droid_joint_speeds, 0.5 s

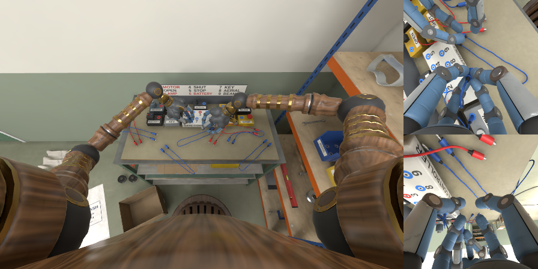R joints 46 76 -115 106 87 -41 -71, 596 -31 156, 0 55 -84, -60 67 44, 35, tips 0 -27 179, 26 0 179, 0 27 180, -27 0 179. L joints 54 47 -86 102 72 -79 51, 637 79 179, -1 -54 -84, -99 -13 9, 6, tips 0 12 179, 18 0 182, -1 -13 179, -9 0 177. Torso joints 572. Base. Head 0 60. Camera 103 1 920, 50 0 -87, 0 -100 0

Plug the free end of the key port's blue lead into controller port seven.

[-0.13, 0.06, -0.11, 0.10, -0.60, -0.77, 1.22, 0.82, 0.000, 0.000, 0.000, 0.000, 0.000, 0.000, 0.000, 0.000, 0.000, 0.000, 0.000, 0.000, -0.74, 0.25, 0.08, -0.25, -0.71, -0.39, 1.43, 1.00, 0.000, -0.013, -0.009, -0.018, 0.000, -0.016, 0.000, 0.018, -0.016, 0.015, 0.000, -0.015, 0.002, 0.000, 0.000, 0.000, 0.00, 0.00]
